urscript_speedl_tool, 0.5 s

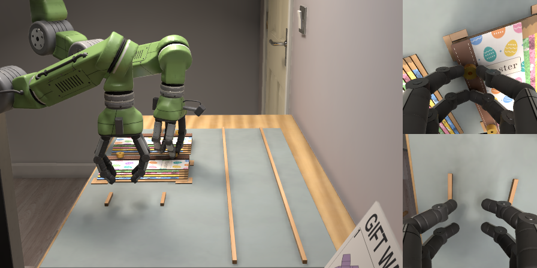R -170 406 1019, 0 100 0, 100 0 9, 32, tips 18 -24 147, 18 24 146, -18 23 146, -18 -23 146. L -91 439 1266, -9 100 3, -35 0 -94, 13, tips 19 14 146, 18 -14 146, -18 -5 143, -18 5 143. Base. Camera 1289, 0 30 95, 100 1 0

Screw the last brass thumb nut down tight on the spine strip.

speedl(in_tool([0.000, 0.000, 0.000, 0.00, 0.00, 0.00]), a=5) # right
rq_move(191) # right
set_thumb([0.000, 0.000, 0.000]) # right
set_index([0.000, 0.000, 0.000]) # right
set_middle([0.000, 0.000, 0.000]) # right
set_ring([0.000, 0.000, 0.000]) # right
speedl(in_tool([0.001, -0.006, 0.000, 0.03, 0.00, 0.36]), a=5) # left
rq_move(255) # left
set_thumb([0.000, 0.000, 0.000]) # left
set_index([0.000, 0.000, 0.000]) # left
set_middle([0.000, 0.000, 0.000]) # left
set_ring([0.000, 0.000, 0.000]) # left
set_base([0.000, 0.000, 0.000])
